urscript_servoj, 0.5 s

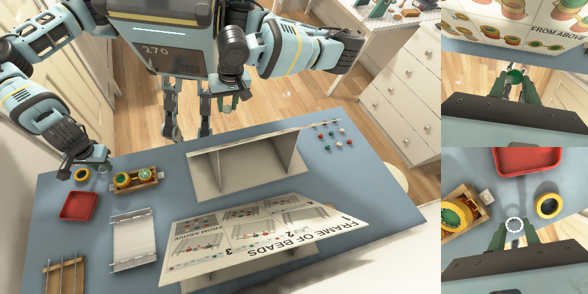R joints 112 31 -97 90 -92 81 -129, 542 -153 27, 0 1 -100, 13 -99 -1, 35. L joints 128 62 -84 136 -73 98 -84, 339 248 186, -1 1 -100, 35 -94 -1, 34. Torso joints 419. Base. Camera 778 266 691, -49 -3 -87, -13 99 4
servoj([1.9564, 0.5443, -1.6876, 1.5643, -1.6119, 1.4192, -2.2496]) # right
rq_move(174) # right
servoj([2.2379, 1.0888, -1.4661, 2.3767, -1.2709, 1.7104, -1.4715]) # left
rq_move(176) # left
set_torso([0.419])
set_base([0.000, 0.000, 0.0000])

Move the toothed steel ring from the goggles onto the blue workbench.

servoj([1.9337, 0.5407, -1.6990, 1.5609, -1.6400, 1.3947, -2.2442]) # right
rq_move(146) # right
rq_move(181) # left
